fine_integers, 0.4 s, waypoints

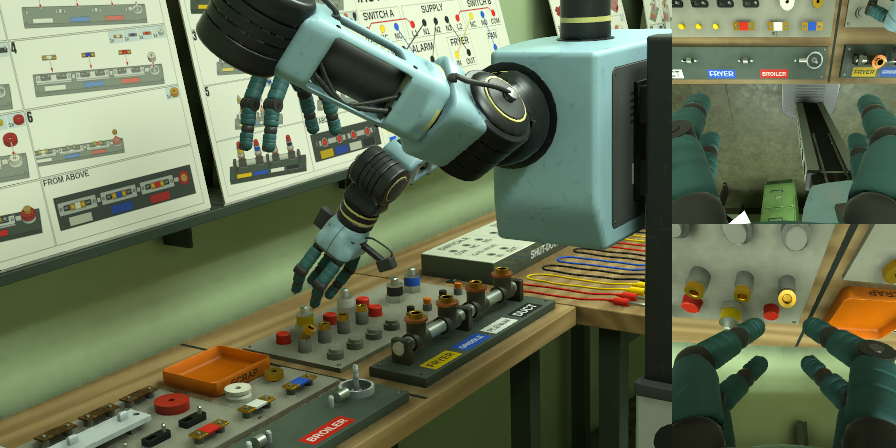R 511 -11 105, 55 8 -83, -14 99 0, 29, tips 19 -22 131, 19 23 131, -19 23 131, -19 -23 131. L 359 203 388, 0 0 -100, 0 -100 0, 112, tips 19 66 131, 19 -66 131, -19 -66 131, -19 66 131. Base. Camera -544 1279 597, 60 -77 -23, -79 -60 -5
51086,-1102,10459,-1749,25512,557,2874,1862,-2243,13113,1857,2251,13113,-1857,2275,13135,-1857,-2252,13114,35873,20298,38831,31407,28,-22,11170,1856,6611,13104,1857,-6606,13105,-1857,-6606,13105,-1857,6615,13101,0,0,0

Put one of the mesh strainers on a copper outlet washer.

53429,-460,5526,-1876,25062,596,2887,1863,-2294,13108,1857,2296,13096,-1857,2285,13130,-1857,-2210,13098,35906,20309,38813,31410,28,-14,11170,1856,6611,13104,1857,-6606,13105,-1857,-6606,13105,-1857,6615,13101,0,3,4
